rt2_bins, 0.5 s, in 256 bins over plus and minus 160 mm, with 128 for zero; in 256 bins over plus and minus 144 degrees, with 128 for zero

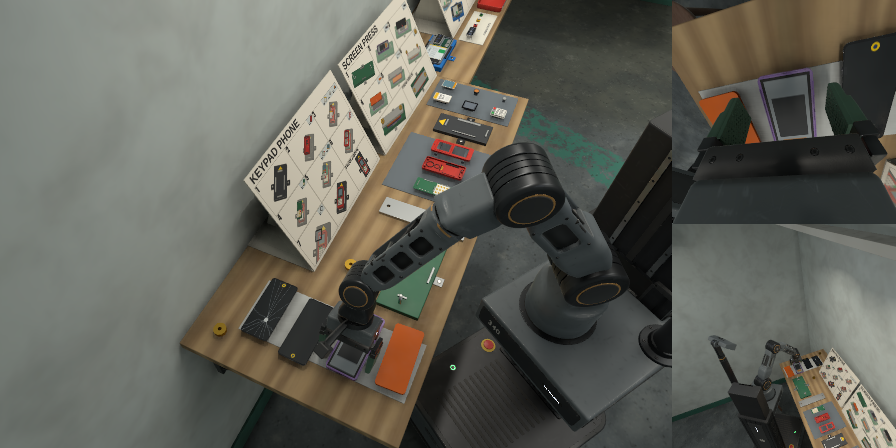R 490 -152 58, 27 17 -95, 53 -85 0, 94. Base. Camera 701 209 1035, -29 -54 -79, -86 50 -2

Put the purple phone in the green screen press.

0 128 126 118 128 128 128 27 128 128 128
